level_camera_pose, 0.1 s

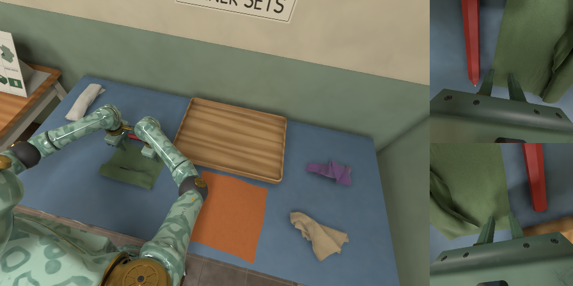R -206 854 455, 1 100 -1, 32 0 95, 30. L -360 853 509, 2 100 1, -31 1 -95, 29. Base. Camera 874, 4 85 53, 100 -5 0
R448713364501600499532500595030 L410713377502600501469501405029 B500500500

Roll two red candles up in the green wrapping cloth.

R448714364 L410714377502600501469501405029
